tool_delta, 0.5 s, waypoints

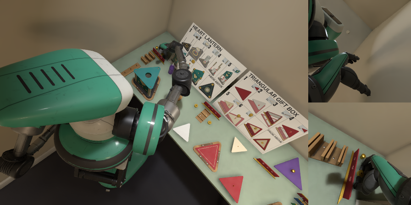R 158 949 786, 0 100 -1, -43 1 90, 9, tips 18 29 106, 18 62 107, 7 43 73, -10 40 65, -22 39 59. L -416 705 424, -52 -54 66, -60 78 17, 96, tips 15 12 123, 21 -106 124, 4 -106 125, -13 -107 122, -28 -104 102. Base. Camera 945, 9 92 39, 99 -10 0

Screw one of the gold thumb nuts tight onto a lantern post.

R500500478500500500495t500503499i501497499m500500494r500500495l501501496 L500500500499501499500t500500500 B500500500
